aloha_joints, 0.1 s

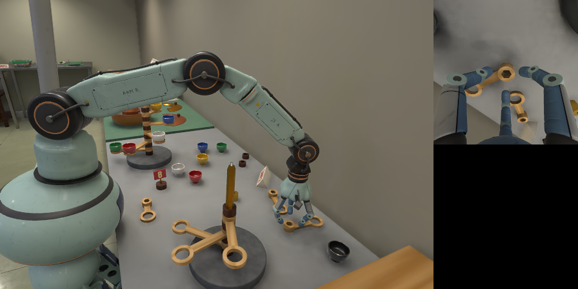R joints 22 63 64 4 48 -137, 579 -245 47, 0 0 -100, -39 92 0, 53, tips 0 -34 147, 30 18 147, -30 18 147. Torso joints 301. Base. Camera 67 -743 595, 39 83 -40, 91 -42 2
[0.388, 1.092, 1.119, 0.062, 0.831, -2.399, 0.37, 0.000, -0.034, 0.147, 0.030, 0.018, 0.147, -0.030, 0.018, 0.147, 0.301, 0.000, 0.000, 0.000]

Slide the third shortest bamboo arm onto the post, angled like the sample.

[0.386, 1.121, 1.110, 0.063, 0.808, -2.400, 0.37, 0.000, -0.035, 0.147, 0.029, 0.017, 0.147, -0.030, 0.018, 0.147, 0.301, 0.000, 0.000, 0.000]
